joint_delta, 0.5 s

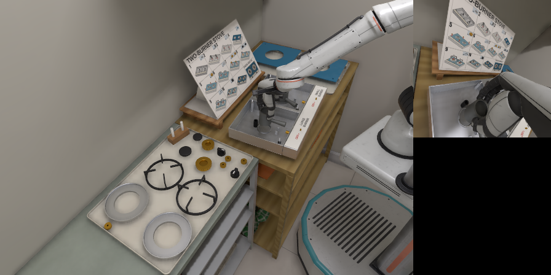R joints -47 9 120 -65 58 90, 489 283 116, 1 -1 -100, 91 -42 1, 46, tips 22 32 177, 34 98 178, 9 99 178, -15 61 80, -31 59 72. Torso joints 494. Base. Camera -181 983 942, 61 -36 -71, -58 -81 -8

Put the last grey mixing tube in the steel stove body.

R501508505504483509485t501519497i499490498m500492497r500500500l501500500 B500500500
